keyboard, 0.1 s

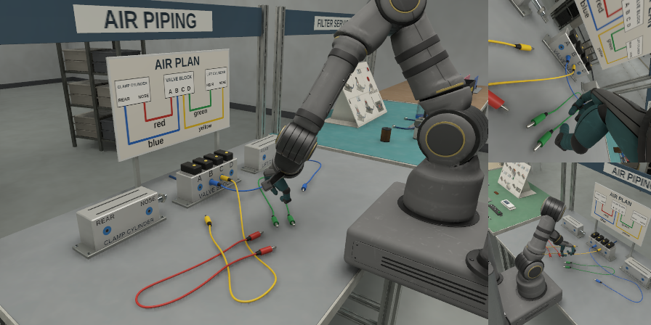R 88 383 785, 25 95 19, -44 -6 89, 11, tips 15 23 91, 15 56 91, 5 36 62. Base. Camera 450, 0 35 94, 100 -1 0

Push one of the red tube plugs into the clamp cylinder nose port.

> x1
